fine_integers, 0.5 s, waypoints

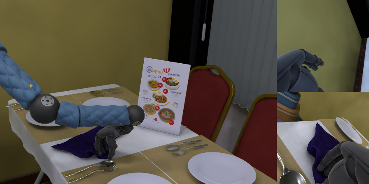R 166 -660 18, 3 5 -100, 46 89 5, 26, tips 17 24 124, 25 66 125, 6 66 125, -14 66 121. L 496 -49 576, 0 0 -100, -100 0 0, 96, tips 17 13 122, 29 -106 123, 6 -107 125, -18 -107 121. Camera -992 -969 712, 92 16 -35, 18 -98 5
16629,-65995,1811,7351,30343,801,2566,1659,2381,12365,2525,6611,12464,560,6584,12459,-1424,6553,12106,49600,-4921,57557,22204,-22162,20,9600,1689,1263,12196,2906,-10599,12349,560,-10691,12459,-1799,-10699,12100

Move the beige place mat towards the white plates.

16699,-65930,1619,7457,30314,919,1287,1644,3178,12392,2491,6073,12474,560,6121,12415,-1330,6025,12104,49590,-4916,57541,22223,-22204,-18,9600,1689,1263,12196,2906,-10599,12349,560,-10692,12459,-1799,-10699,12100
